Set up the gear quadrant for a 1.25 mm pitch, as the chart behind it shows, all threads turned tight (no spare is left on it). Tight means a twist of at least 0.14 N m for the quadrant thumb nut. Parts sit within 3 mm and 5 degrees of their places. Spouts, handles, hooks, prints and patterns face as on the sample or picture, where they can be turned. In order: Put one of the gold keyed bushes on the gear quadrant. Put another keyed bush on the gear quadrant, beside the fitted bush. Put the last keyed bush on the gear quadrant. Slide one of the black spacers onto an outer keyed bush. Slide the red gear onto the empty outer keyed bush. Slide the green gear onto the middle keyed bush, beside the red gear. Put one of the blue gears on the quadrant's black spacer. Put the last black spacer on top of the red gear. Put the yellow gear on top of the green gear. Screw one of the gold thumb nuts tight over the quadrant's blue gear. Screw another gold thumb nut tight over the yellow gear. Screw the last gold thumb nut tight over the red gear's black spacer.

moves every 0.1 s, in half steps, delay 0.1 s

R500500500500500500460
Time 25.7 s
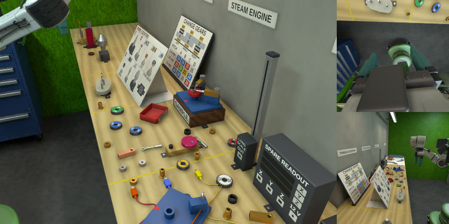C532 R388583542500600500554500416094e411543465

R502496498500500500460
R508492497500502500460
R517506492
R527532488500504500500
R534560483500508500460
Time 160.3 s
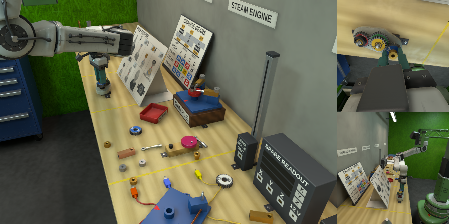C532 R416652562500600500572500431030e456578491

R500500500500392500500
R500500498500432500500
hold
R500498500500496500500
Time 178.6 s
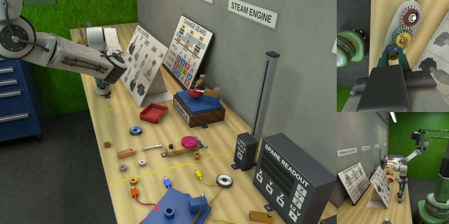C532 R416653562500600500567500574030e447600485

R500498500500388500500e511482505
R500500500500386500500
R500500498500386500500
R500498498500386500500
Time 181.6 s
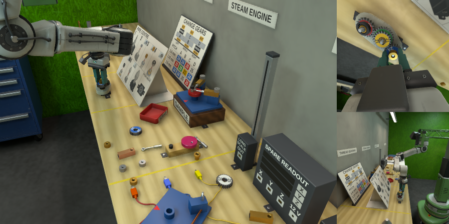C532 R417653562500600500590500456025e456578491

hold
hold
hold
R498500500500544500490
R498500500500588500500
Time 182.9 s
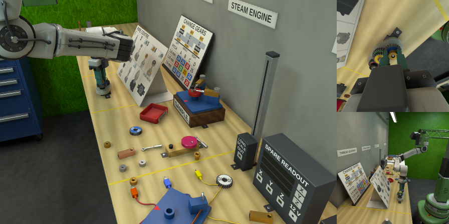C532 R417653562500600500447500415024e455583490

R498500500500606500500
R498500500500608500500e495520493
R498500500500608500500
R498500500500606500500
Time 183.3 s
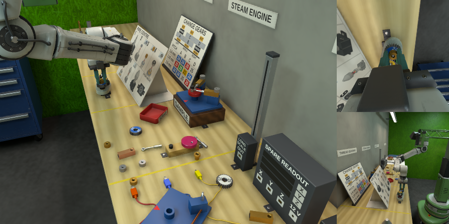C532 R417653562500600500405500468024e454585489

R498500500502606500500
R498500502502606500500
R500498500500608500500e491522493
R500498500500608500500
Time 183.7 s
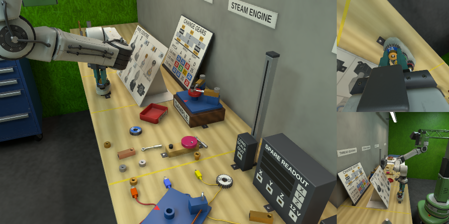C532 R417653562500600500415500552024e453590488

R500498500500606500500
R500498502500604500500
R500498500500590500500
R500498500500576500500
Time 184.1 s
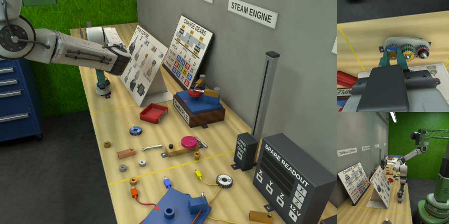C532 R416653562500600500472500596024e451594487

R500498500500568500500
R500498500500564500500
R498498500500540500500
R500498500500516500500
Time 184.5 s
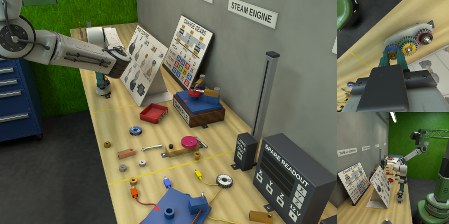C532 R417653562500600500511500599024e450595486

hold
R500498500
R500498500500502500510
R500498500500502500508
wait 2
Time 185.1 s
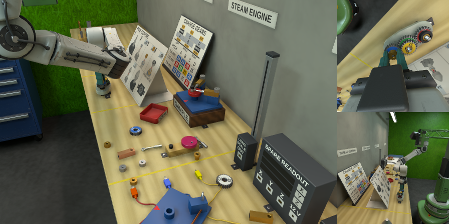C532 R417653562500600500514500599023e450595486

hold
hold
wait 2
R500484500
R499466496500496500508e506494499
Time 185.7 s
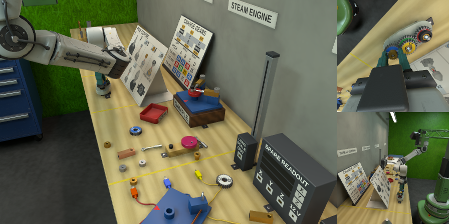C532 R417653562500600500515500599031e450595487

R505458475500486500500
R511462448500476500500
R518474425500468500500
R520486410500464500500e557504433
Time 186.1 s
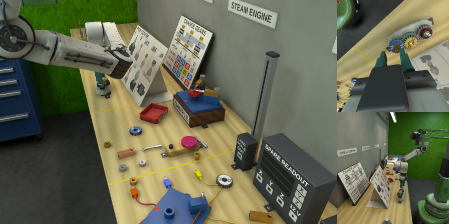C532 R418645555500600500502500600039e457595480

R522498402500462500500e561496429
R522502400498462500500
R522504402498462500500
R522504402498460500500e552482424
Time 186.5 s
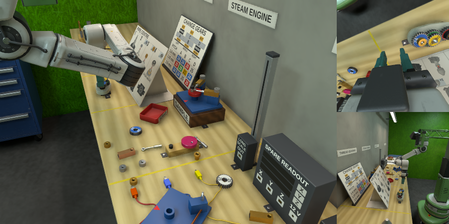C532 R423644535500600501475499597039e469596464

R522506400498460500500e552474422
R522506400498462500500
R520506402498462500500
R522506402498462500500
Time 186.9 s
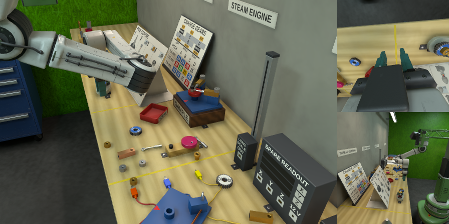C532 R427645517500600501452500588039e477592450

R522506402498462500500
R522504402500462500500
R522504402500462500500
R522504402498462500500
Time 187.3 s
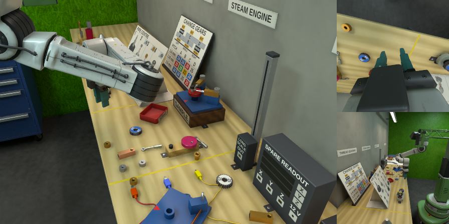C532 R432646496500600501430500571039e482589430

R522506402498462500500
R523508404498464500500
R521514404498464500500
R519524408500464500500e480472390
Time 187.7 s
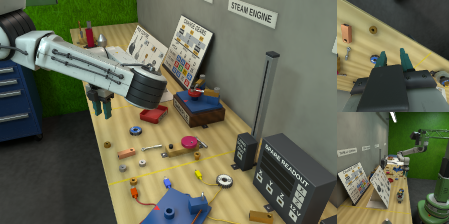C532 R437648473500600500411500546039e484578403

R516536425500466500500e475488407
R513544448500472500500e479492440
R506538473498480500500e493496477
R503526490498490500500
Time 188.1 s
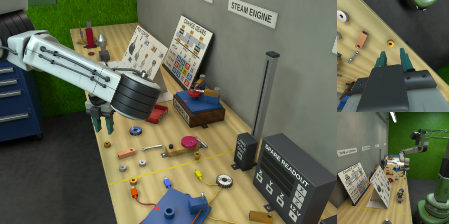C532 R441656459500600501403500525039e480576389

hold
R500504500
R500500500
hold
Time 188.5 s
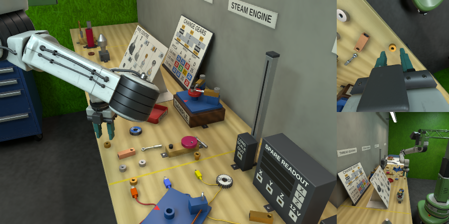C532 R441658458500600500402500522039e480577389

hold
hold
R500512500
R502524498
R502532498
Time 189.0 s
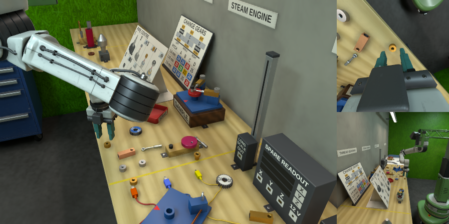C532 R441659458500600500402500522039e480577389

R500536500
R500534500
R500528500
R500516498
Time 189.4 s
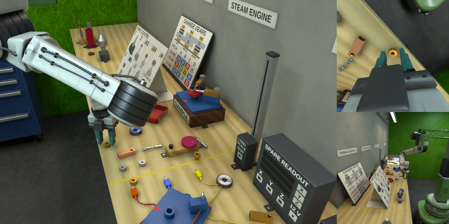C532 R441667458500600500402500522039e479582389

hold
R500500500
R500500500500500500473
hold
R500498500
hold
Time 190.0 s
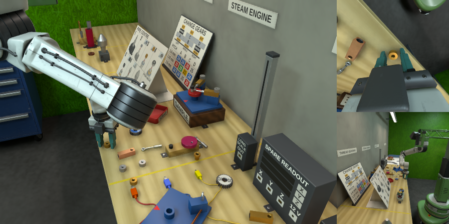C532 R441669458500600500402500522039e478582389

hold
hold
hold
hold
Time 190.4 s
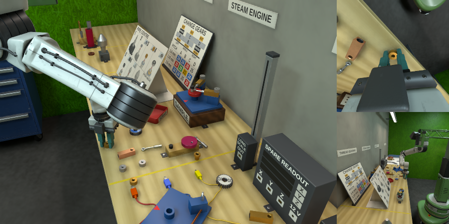C532 R441669458500600500402500522023e478582389

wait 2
R500484500
R498466502500498500500
R497442507500488500500
R496428515500476500500
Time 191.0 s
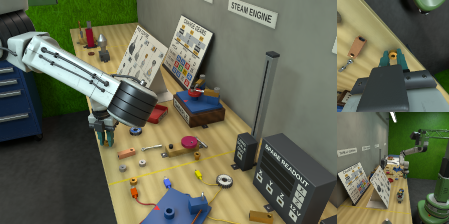C532 R441664458500600500402500521023e480578390

R493426537500468500500
R488434560500466500500
R483452577500464500500
R480470586500464502500
